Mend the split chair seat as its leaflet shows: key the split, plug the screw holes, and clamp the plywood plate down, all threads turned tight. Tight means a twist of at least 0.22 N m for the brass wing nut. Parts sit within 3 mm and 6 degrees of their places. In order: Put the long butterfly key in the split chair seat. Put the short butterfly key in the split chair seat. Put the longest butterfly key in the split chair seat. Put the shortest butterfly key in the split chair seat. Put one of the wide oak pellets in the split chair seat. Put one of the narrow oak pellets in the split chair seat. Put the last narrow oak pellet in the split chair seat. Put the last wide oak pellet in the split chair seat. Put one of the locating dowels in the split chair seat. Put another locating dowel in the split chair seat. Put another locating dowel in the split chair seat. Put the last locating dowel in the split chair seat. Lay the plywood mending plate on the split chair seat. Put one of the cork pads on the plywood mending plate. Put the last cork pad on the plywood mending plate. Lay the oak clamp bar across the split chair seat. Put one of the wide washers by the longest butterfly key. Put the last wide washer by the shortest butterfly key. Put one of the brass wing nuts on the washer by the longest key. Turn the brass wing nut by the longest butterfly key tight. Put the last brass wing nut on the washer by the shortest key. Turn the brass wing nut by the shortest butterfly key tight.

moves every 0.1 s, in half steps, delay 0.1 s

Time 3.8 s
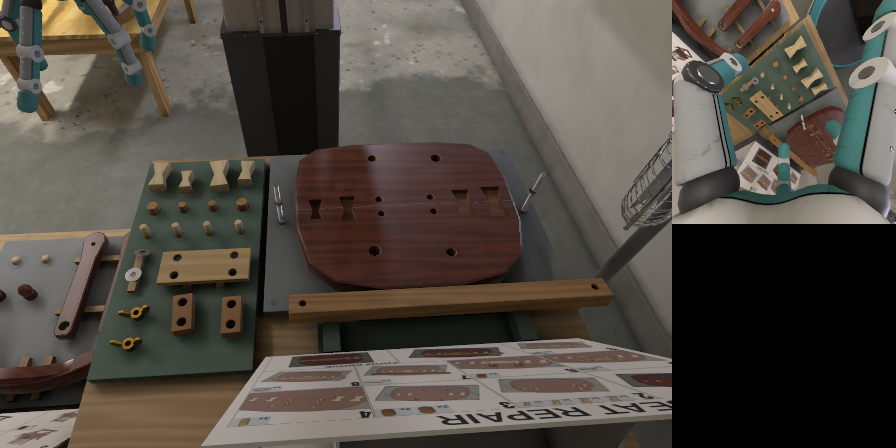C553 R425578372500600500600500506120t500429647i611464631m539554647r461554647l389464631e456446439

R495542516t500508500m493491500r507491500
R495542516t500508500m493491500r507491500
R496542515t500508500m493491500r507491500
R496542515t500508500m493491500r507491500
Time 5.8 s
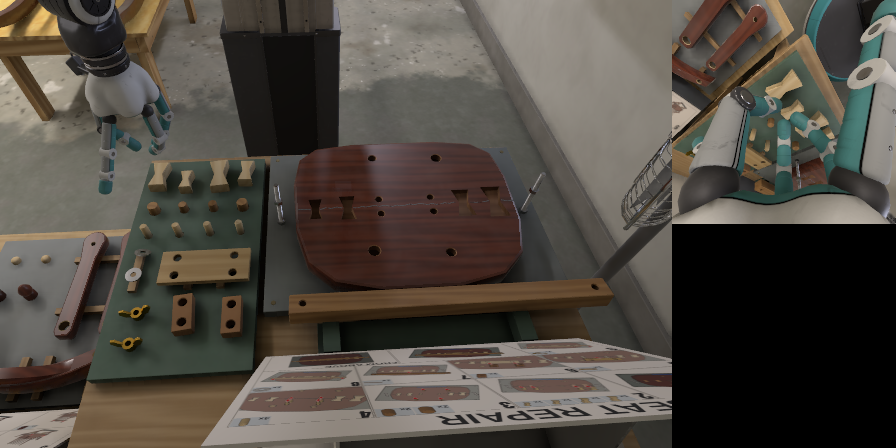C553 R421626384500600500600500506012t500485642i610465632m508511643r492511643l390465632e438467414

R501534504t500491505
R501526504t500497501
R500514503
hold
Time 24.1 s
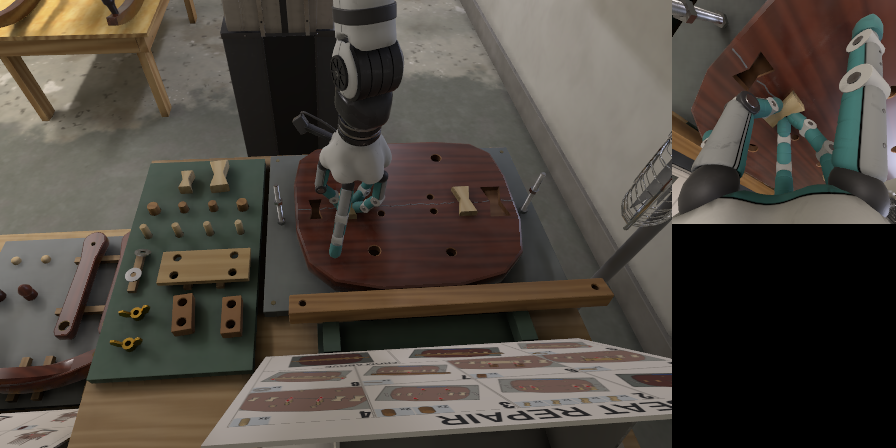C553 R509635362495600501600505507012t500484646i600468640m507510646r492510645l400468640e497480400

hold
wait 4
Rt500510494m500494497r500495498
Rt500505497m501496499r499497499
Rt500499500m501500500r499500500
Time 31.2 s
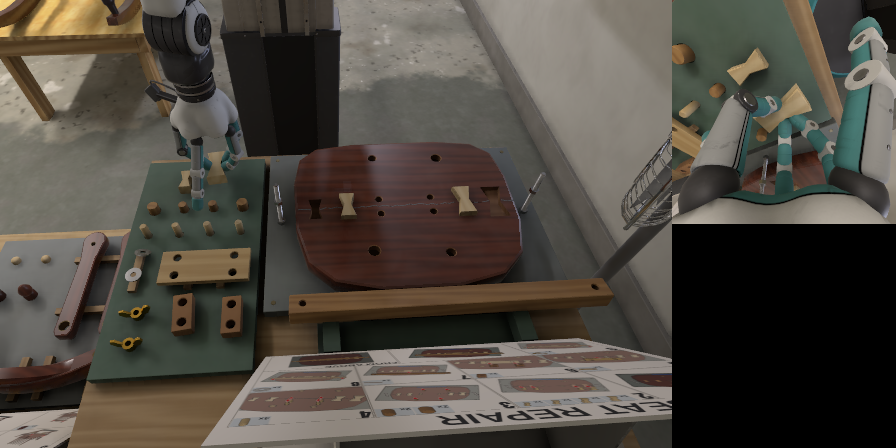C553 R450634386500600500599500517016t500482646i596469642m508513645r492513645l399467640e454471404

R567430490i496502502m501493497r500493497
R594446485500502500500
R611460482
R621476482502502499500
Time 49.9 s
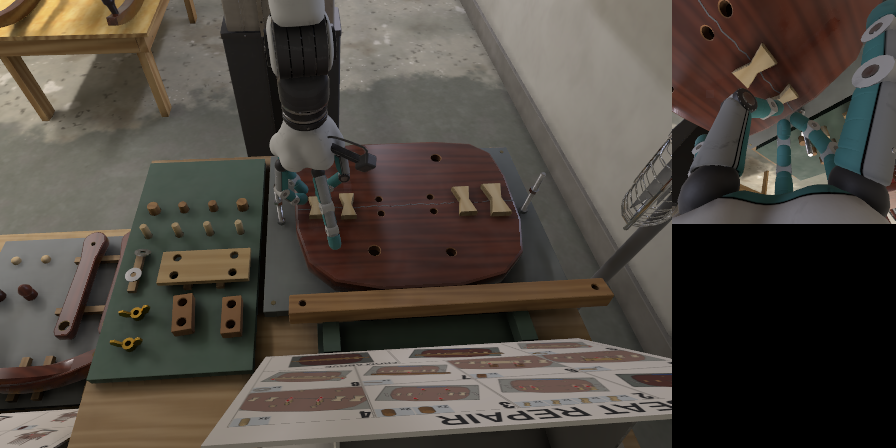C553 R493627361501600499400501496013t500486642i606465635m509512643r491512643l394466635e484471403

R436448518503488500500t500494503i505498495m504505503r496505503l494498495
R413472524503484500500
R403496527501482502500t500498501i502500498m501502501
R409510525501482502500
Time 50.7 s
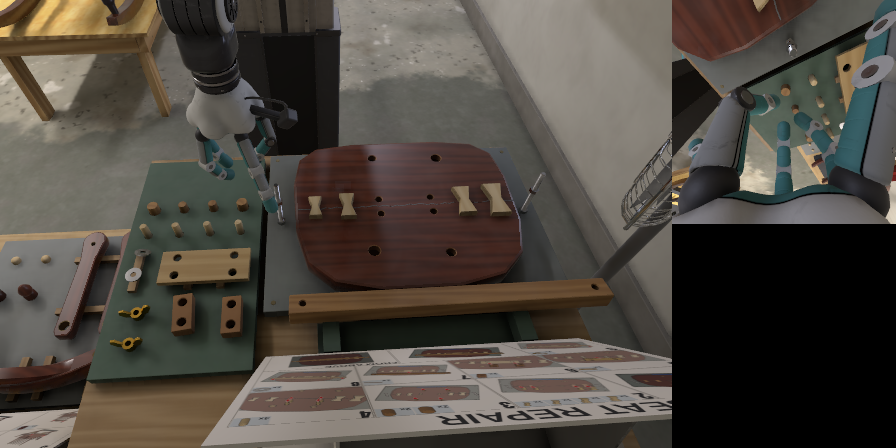C553 R463622368501600500403501474027t500479646i611464631m513517646r487517646l387463629e466465407

R492554503i501500499
R498538504
R500522503
R500508503
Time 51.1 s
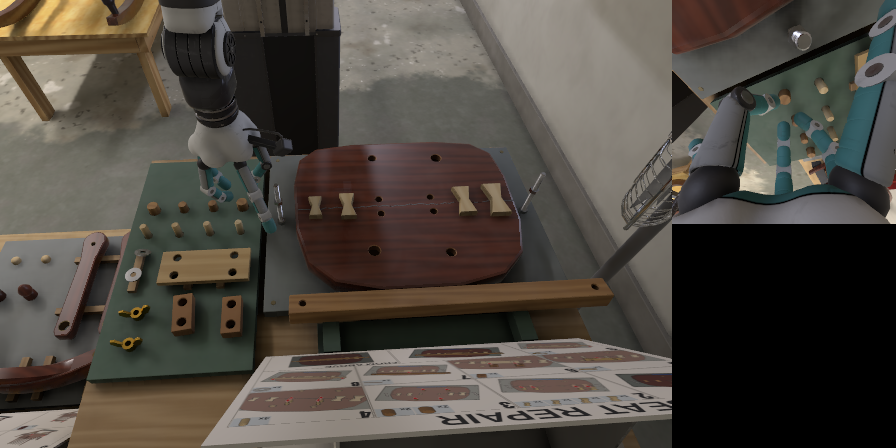C553 R461635369500600501404500471027t500479646i612464630m513517646r487517646l387463629e464475399

hold
hold
R500508503497500500500
R501518502
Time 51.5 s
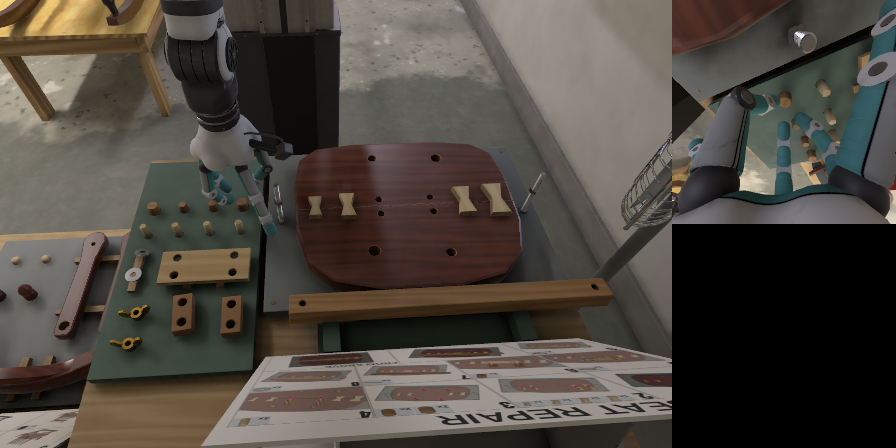C553 R461636369500600501404500471027t500479646i613463629m513517646r487517646l387463629e464476398

R500524500
R500524500
R498520501
R498512501
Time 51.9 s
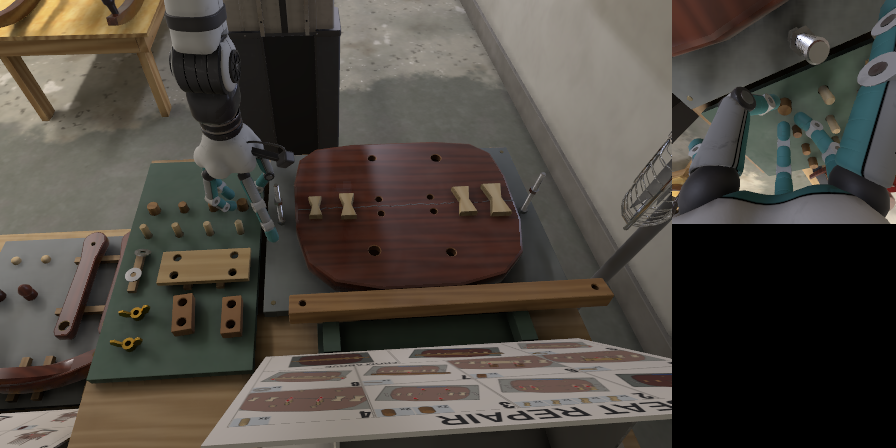C553 R461641369500600500404500471027t500479646i613463629m513517646r487517646l387463629e464480396

R500506503
hold
hold
R498498501
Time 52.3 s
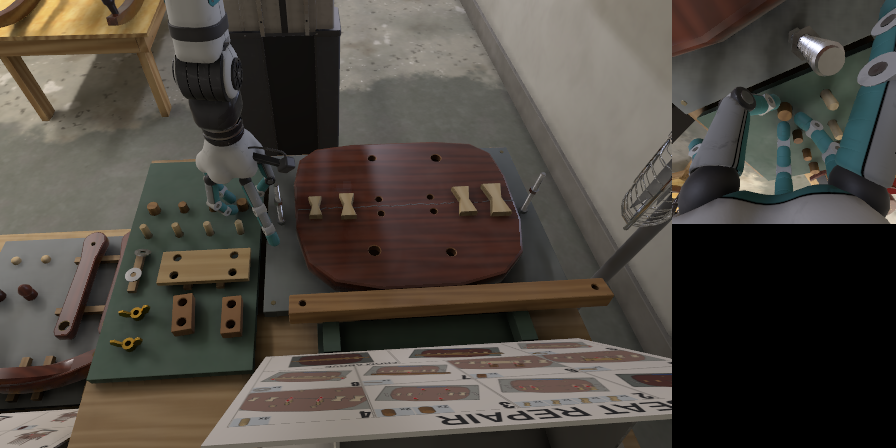C553 R461643369500600500404500471027t500479646i613463629m513517646r487517646l387463629e464481395

Rt500501500m500499500r501499500
Rt500504500m498497500r503497500
Rt500504500
Rt500504500m497497500r503496500
Rt500504500m497496500r503496500
Rt500504500r503496500
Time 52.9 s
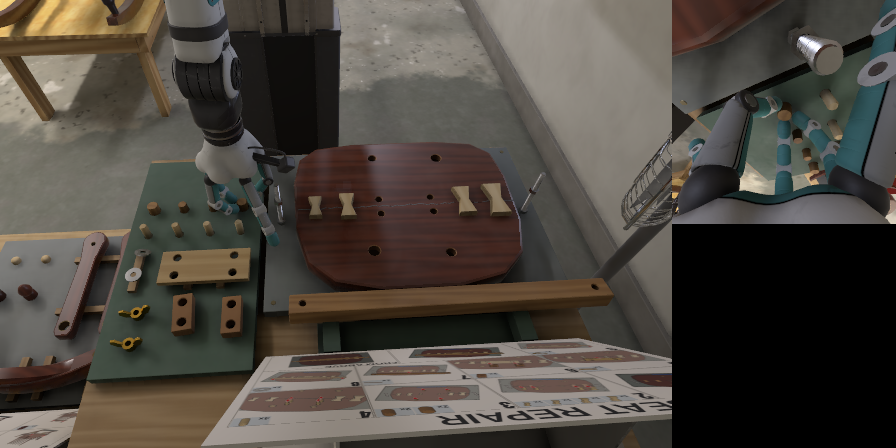C553 R461643369500600500404500471019t500483646i613463629m511515646r490514646l387463629e464481395

Rt500501500m500499500r500499500
Rt500504497i498500502m498497497r502496497l501500501
Rt500509494i494502505m495493495r505493495l504501504
Rt500512493m494492494r507491494l507502507
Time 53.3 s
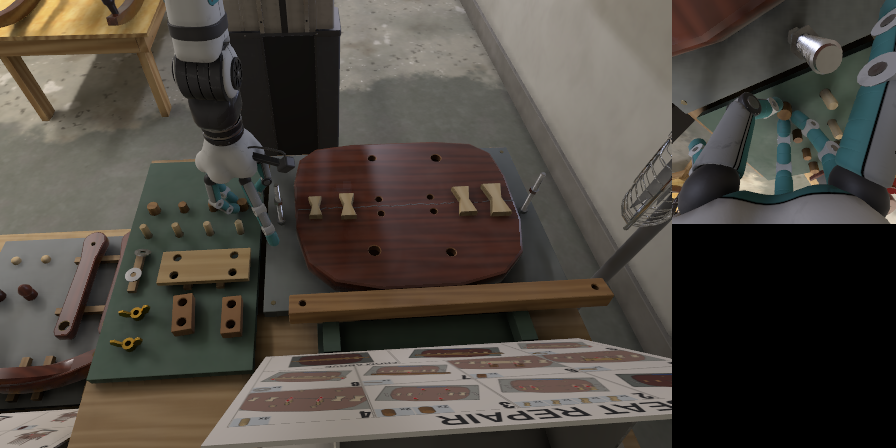C553 R461643369500600500404500471016t500484647i613463629m510513647r491513647l387463629e464481395

Rt500511494i494502505r506492495l507502506
Ri494502505l507503506
Ri494502505l506502504
Ri494502504l504501503
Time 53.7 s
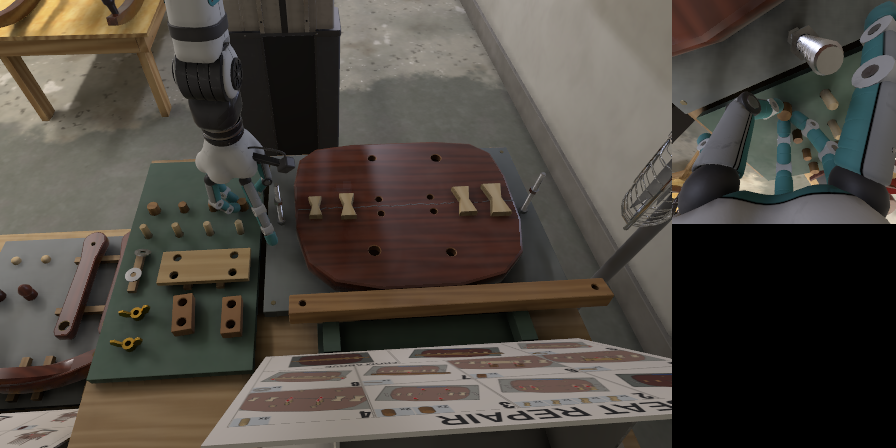C553 R461643369500600500404500471014t500485646i605466636m509513646r491512646l396466637e464481395

R498496501i494502504
R498484501i493502504l504501502
R501466502i493502504m494493496l501501501
R509446506l501501501
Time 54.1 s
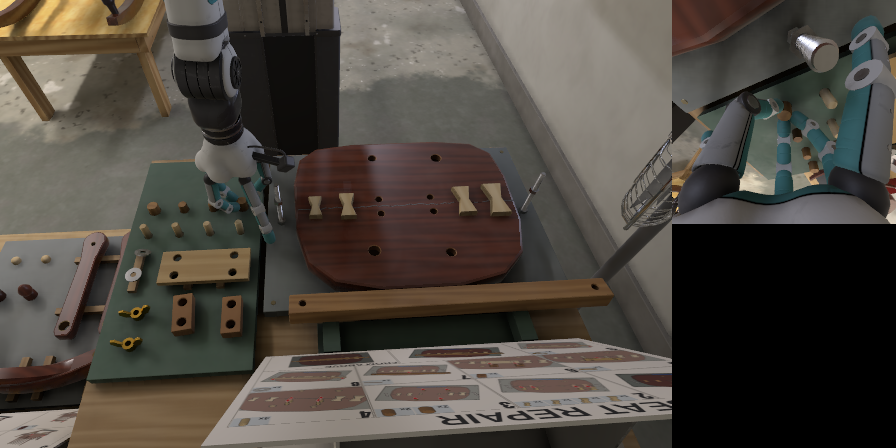C553 R461641369500600500404500471014t500485646i597468641m509513646r491512646l401467640e464480395

R520432507500498500500i495502502l502501501
R540430513500496500500i496501502l500499500
R560438518500494500500i497501501l500500499
R583448525500490500500l501500500
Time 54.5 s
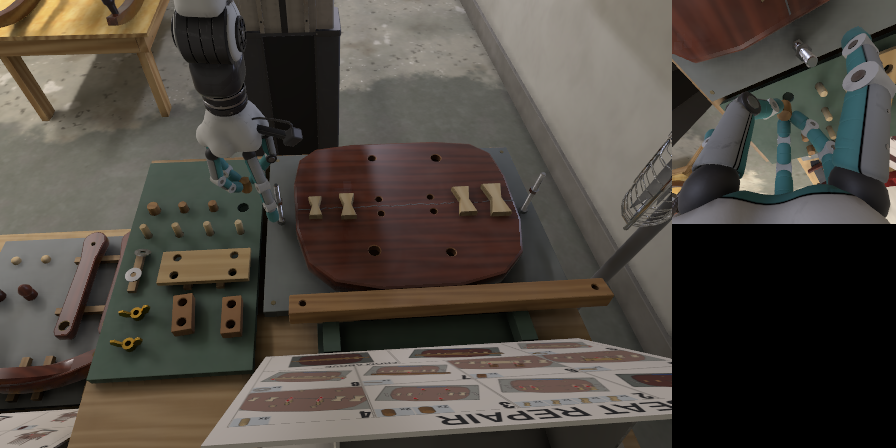C553 R466628370500600499405500470014t500485646i591470644m509513646r491512646l402468641e468469403

R600458528500488500500
R613472531500484500500l505502503
R618482535502482499500
R619490534500482497500
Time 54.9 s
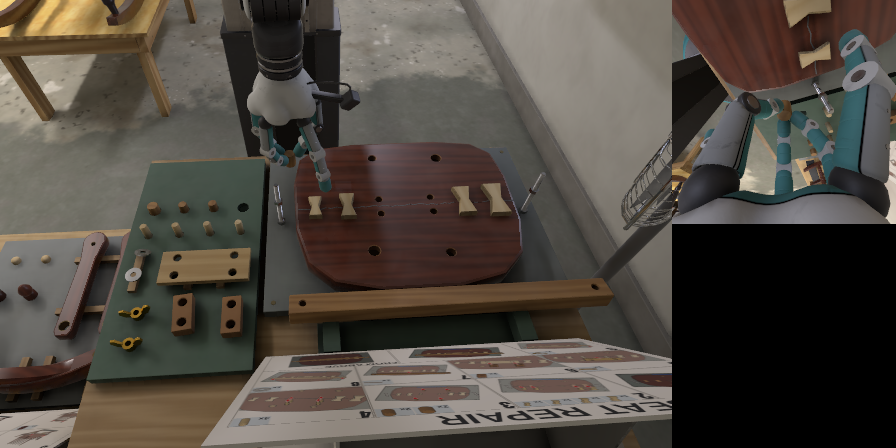C553 R487619376499600499408499461014t500486646i589471645m509513646r491512646l404469642e481461412

R619496534500480497500
R619500534500480497500
R619504534500480497500
R619508534500482500500
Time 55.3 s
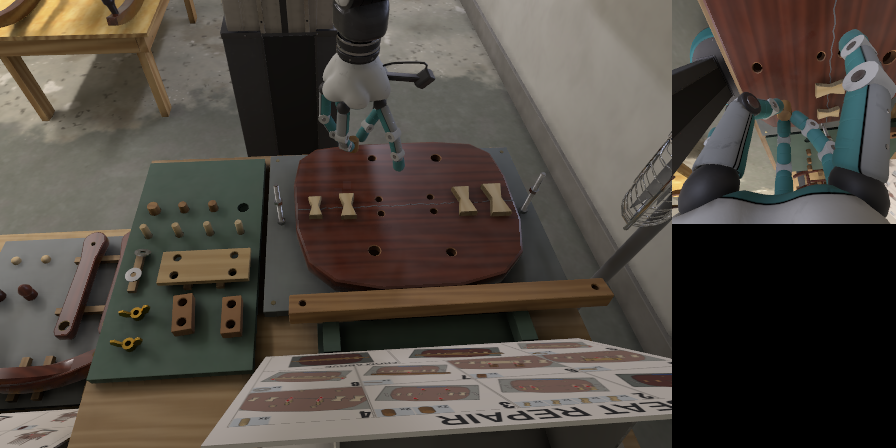C553 R513618383500600499414499448014t500486646i589471645m509513646r491512646l407470644e497461418

R614514533500484500500
R603520528500488497500
R588526525500492497500
R566532518500496497500t500510495m494493495r507492494l501500500
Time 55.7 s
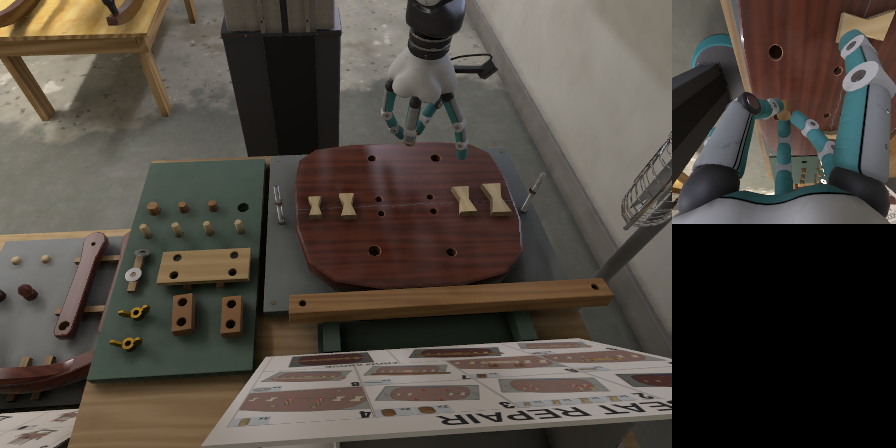C553 R538621390499600499421499439014t500486646i589471645m509513646r491512646l407470644e512465422

R547536513500498497500
R526534508
R511526504l502501501
R501512502
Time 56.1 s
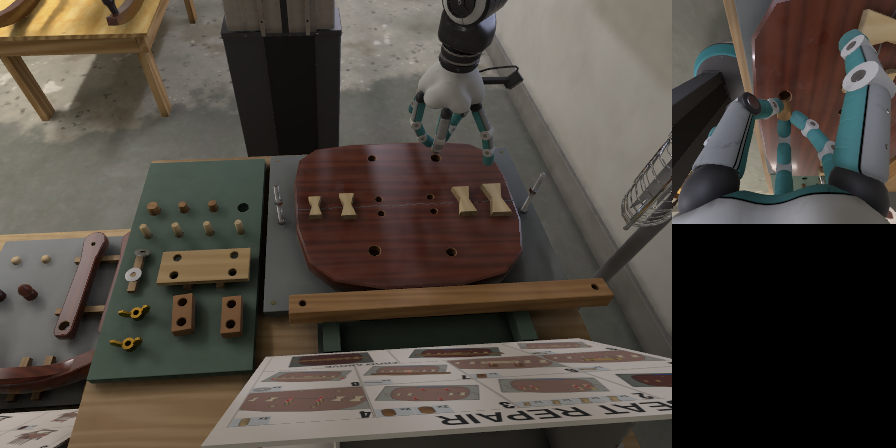C553 R549629393500600499422499437014t500485646i589471645m509513646r492512646l409470644e520472421

hold
R497498502
hold
hold
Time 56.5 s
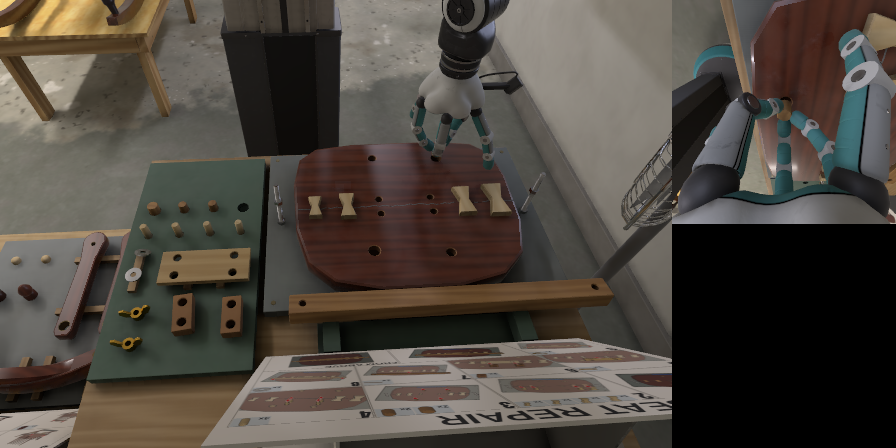C553 R550631393500600499422500437014t500485646i589471645m509513646r492512646l410471645e521474421

R497502500502498499500
R496506498500498497500
R496508498500500497500
R497508500
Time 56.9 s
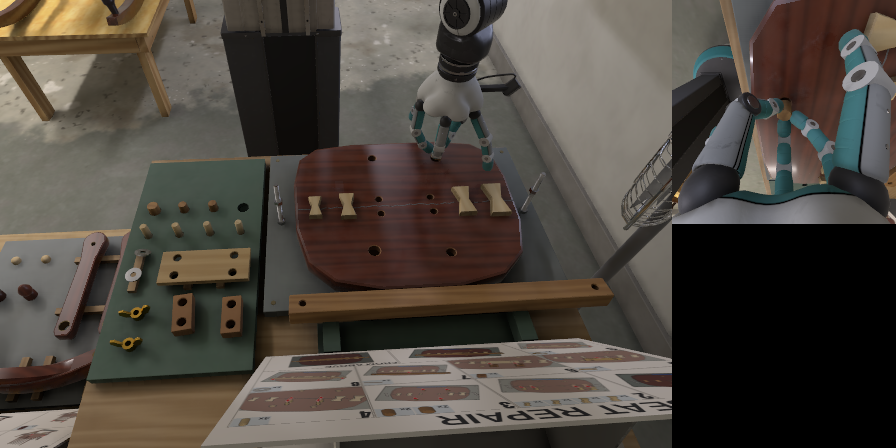C553 R549632392501600500423501436014t500485646i589471645m509513646r492512646l410471645e521474420

R498510501
R500510503
R497510502
R497510502
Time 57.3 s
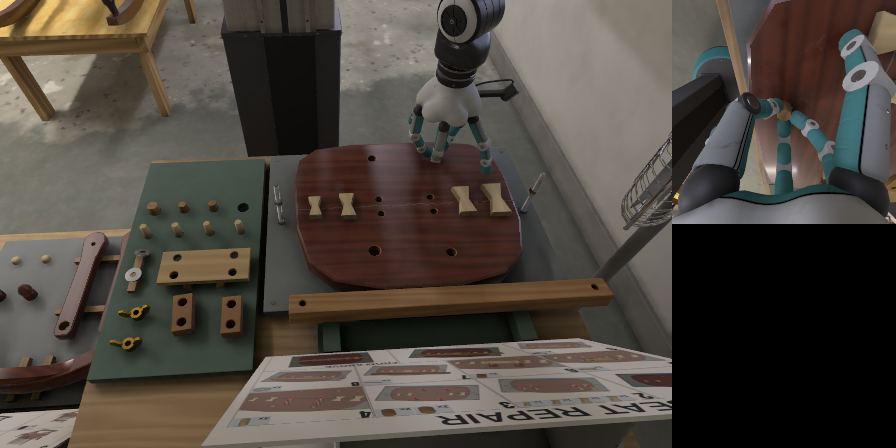C553 R550634392501600500423501437014t500485646i589471645m509513646r492512646l410471645e522476419

R497506502
R497502502
R498498501
hold
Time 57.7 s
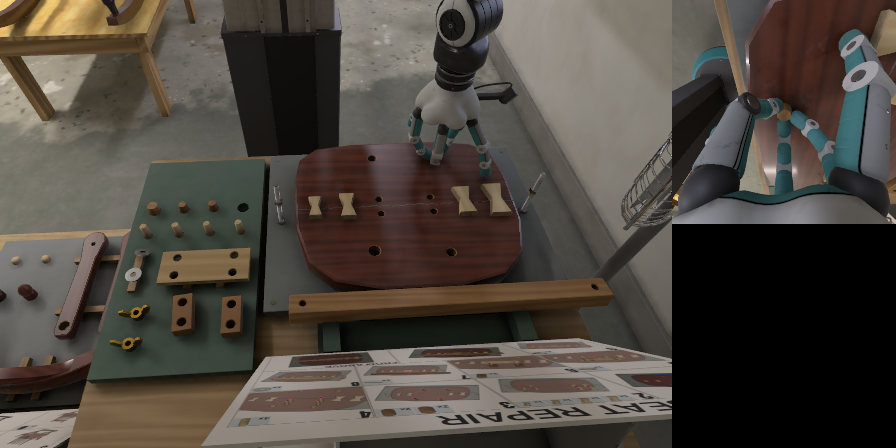C553 R550635392502600500423501437014t500485646i589471645m509513646r492512646l410471645e522477418

hold
hold
Rt500510494r506493495l501500500
hold
R497498502t500507496m496496497r504495497
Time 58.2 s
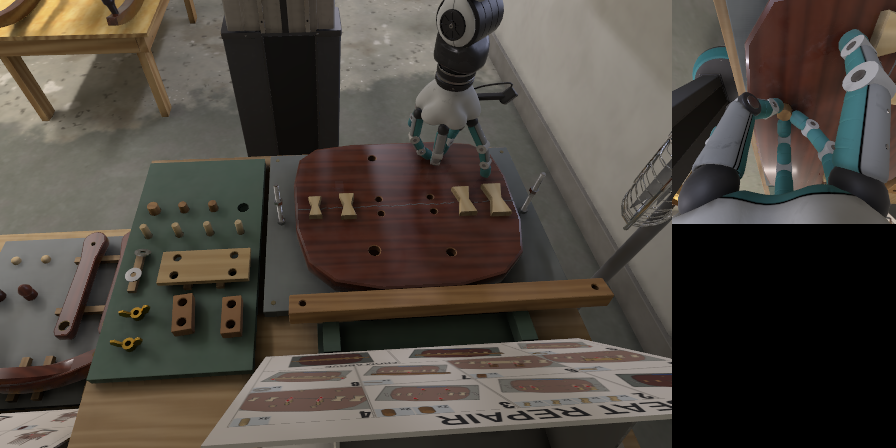C553 R550635392502600500423501437014t500485646i589471645m509513646r492512646l411471645e522477418

Rt500502499m499499499r501499499l499500500
Rt500499500m500501500r499500500
Rr500501500
Rt500499500m500501500r500501500
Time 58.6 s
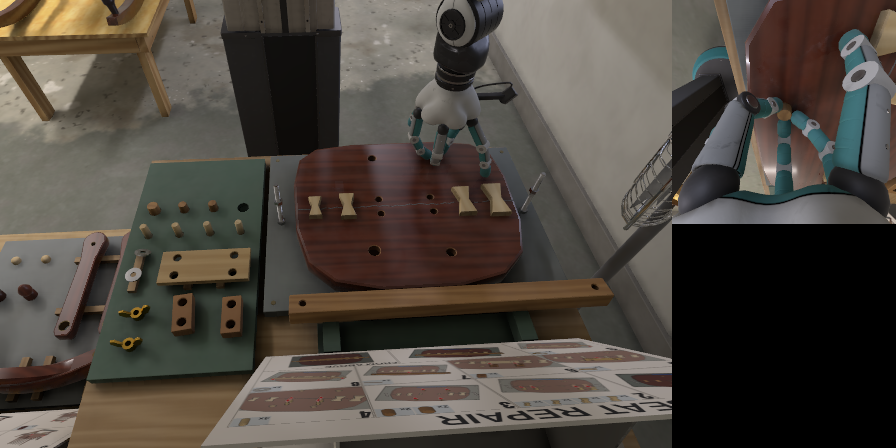C553 R550635392502600500423501437016t500484646i589471645m510514646r491513646l410471645e522477418

Rt500499500m501501500r499501500
Rt500498500i502500499m501501500r498502500l499499499
hold
Rr499501500
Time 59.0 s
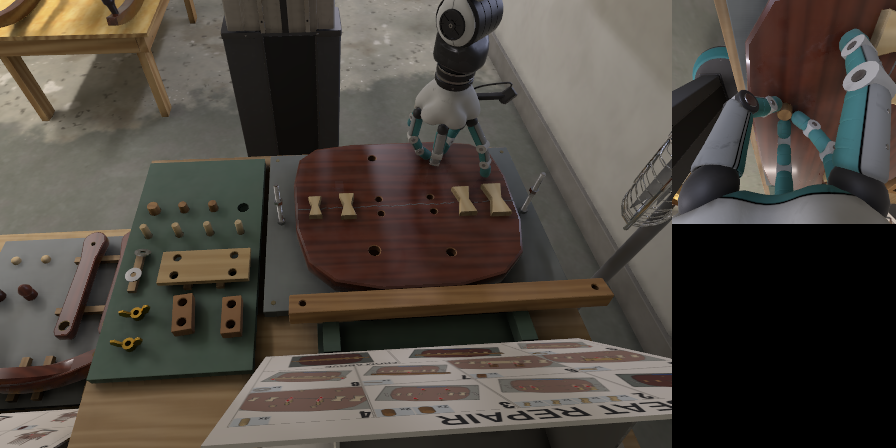C553 R549635392502600500423501437019t500482646i590471644m511515646r490514646l410471645e522477418

Rl499500500
R498494501
R498480501
R497460502i509497495l491497495
R494434502i512496493r499501500l487496492
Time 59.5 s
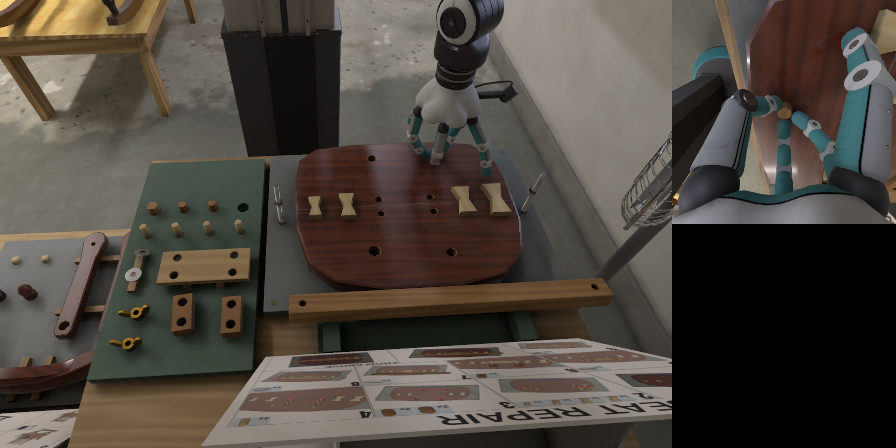C553 R549634392501600500423501437021t500481646i591471644m511515646r490515646l408470644e522476419

R486416498i516494490m500501500l485495489
R474408495t500499500i513495491l488496490
R454414492i509497493l491497493
R432436486501498502500i504499496
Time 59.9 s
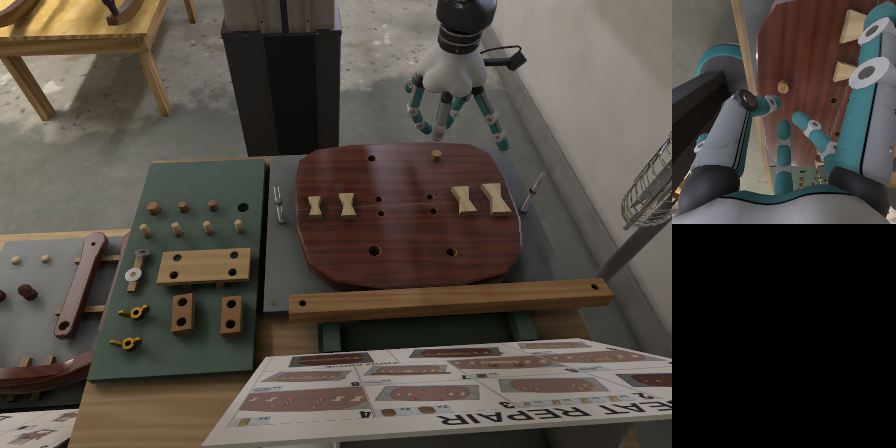C553 R547617392502600500423501436022t500481646i608465634m511515646r489515646l393465634e513464425

R414460481l497499498
R396482477501496502500i502499498
R382494475i502499498
R375498473498496501500i504499496
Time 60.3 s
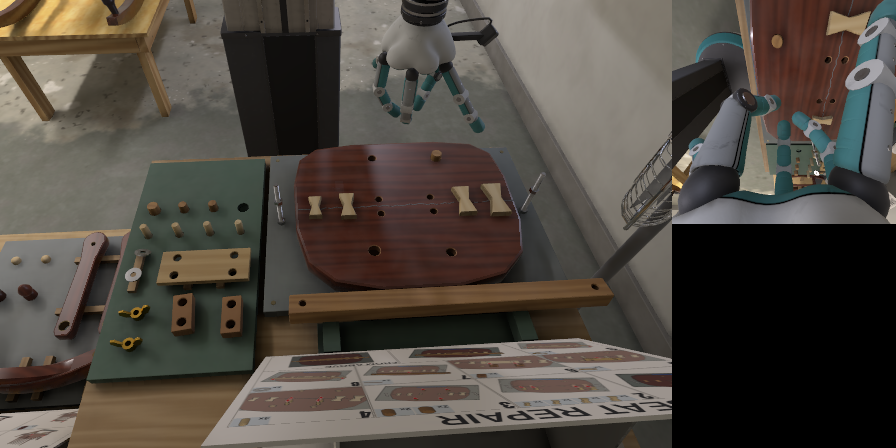C553 R529608387502600500424501435022t500480646i609464633m511516646r489516646l388463630e500456427

R375498473498496501500l499500498
R374500474500494503500
R374500474500494503500i504499496l497499497
R375498473500494503500l498499498
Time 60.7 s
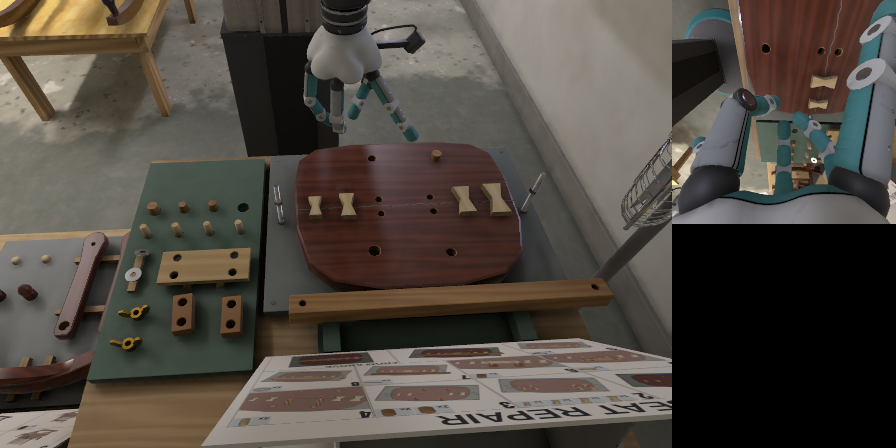C553 R502608381502600500426501433022t500480646i610464632m511516646r489516646l390464632e487454424

R375498473
R375498473500496503500l497499497
R380500472500494503500
R389504475
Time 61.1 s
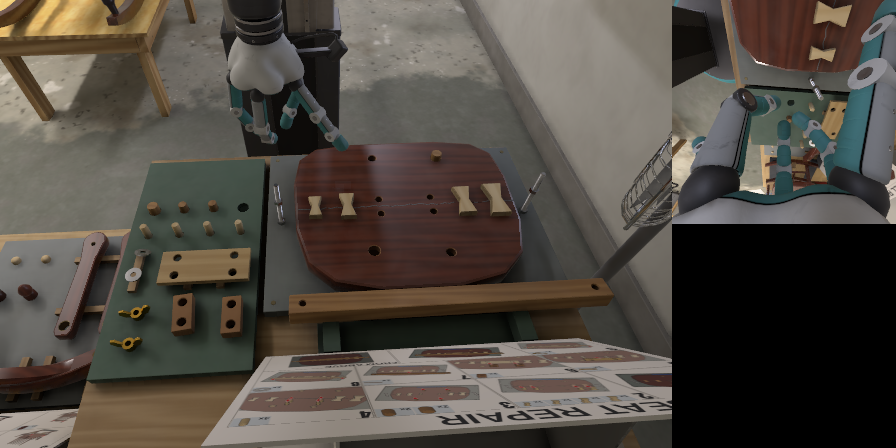C553 R476608375501600501429501430023t500480646i611464631m511516646r489516646l390464632e473454421

R402516478498498501500
R420538482498498501500
R438562486500498503500
R456580490500498503500
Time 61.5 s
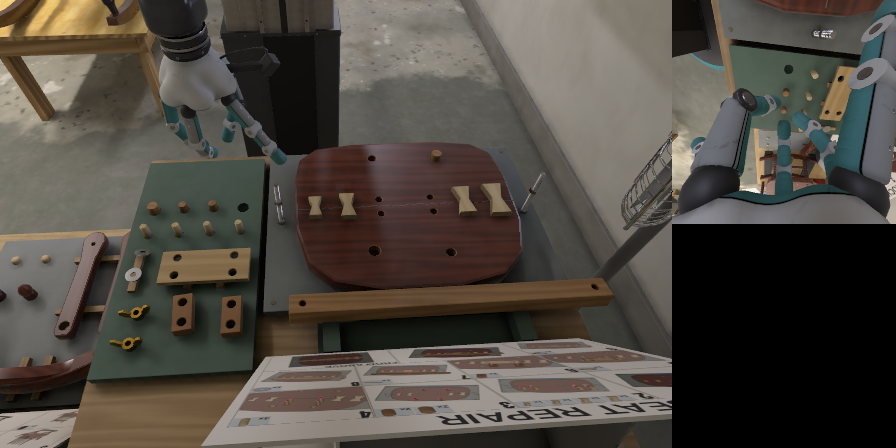C553 R455612370501600500430501428023t500480646i611464631m511516646r489516646l389464631e462458415

R472584496
R486574498
R493558500
R497542502
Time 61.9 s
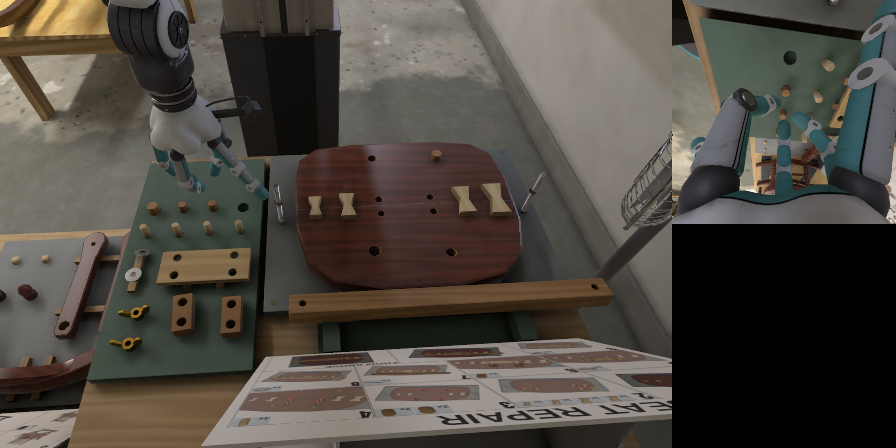C553 R448629368500600501431501428023t500480646i611464631m511516646r489516646l389464631e456471403

R500526503
R501510502
R501502502
hold
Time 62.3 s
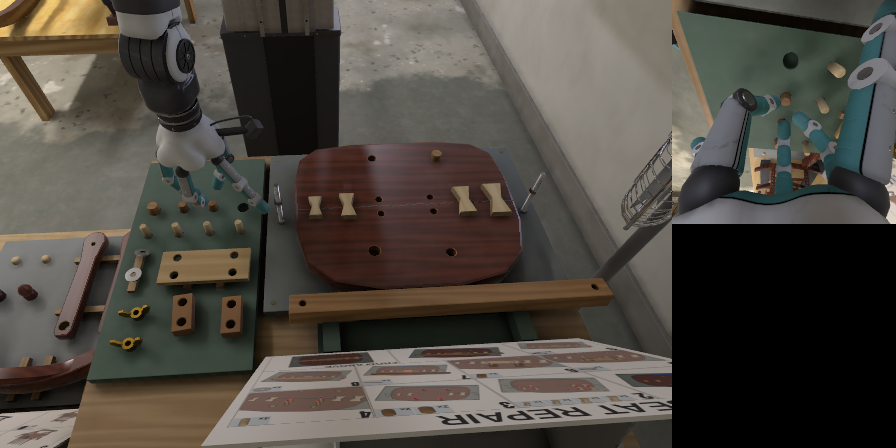C553 R448635368500600500431500428023t500480646i611464631m511516646r489516646l389464631e455476400

hold
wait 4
R501508502
R503518500498498501500
R502526499
